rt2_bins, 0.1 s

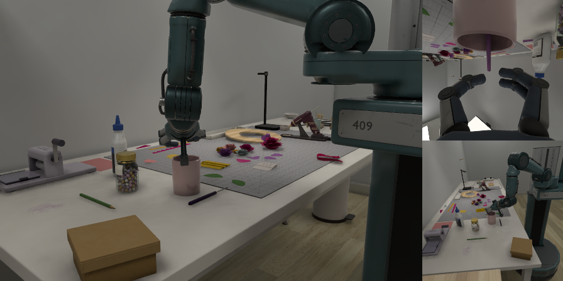R 192 -472 126, -53 -70 -48, 82 -57 -6, 18, tips 0 -17 108, 10 15 109, -10 16 109. Camera 714 191 289, -67 -72 -19, -73 69 0

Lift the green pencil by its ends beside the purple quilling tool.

0 138 129 128 141 125 131 211 128 128 128 128 128 128 128 128 128
